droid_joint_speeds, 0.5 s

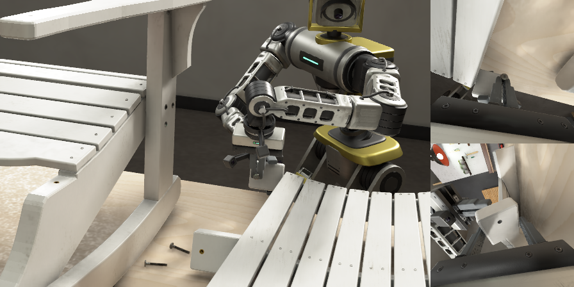R joints 50 -9 -77 76 -5 -10 -39, 421 317 103, 34 94 1, 1 0 -100, 70. L joints 93 57 -83 77 106 -103 76, 470 334 129, -15 -25 -96, 80 -60 3, 5. Torso joints 343. Camera 1214 1590 810, -42 -82 -39, -90 44 2

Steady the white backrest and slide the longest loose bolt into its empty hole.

[0.00, 0.00, 0.00, 0.00, 0.00, 0.00, 0.00, 0.45, -0.02, -0.04, 0.00, 0.07, -0.01, -0.03, -0.04, 1.00, 0.000]
